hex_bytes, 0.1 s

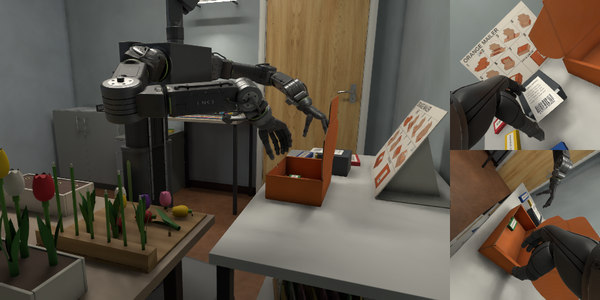R 141 217 889, 29 95 -13, 51 -4 86, 40, tips 13 13 105, 18 66 105, 3 66 105, -11 66 102, -23 68 91. L 355 232 1256, 2 100 -8, -86 5 51, 78, tips 13 6 105, 18 -85 106, 3 -85 105, -10 -85 103, -23 -84 88. Base. Camera 413, 0 23 97, 100 0 0

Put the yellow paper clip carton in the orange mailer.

7FD80180480080080082880080080080080080080080080080080080080080080070B7B08557FB7EF62807F800800800800800800800800800800800800800800800800800800
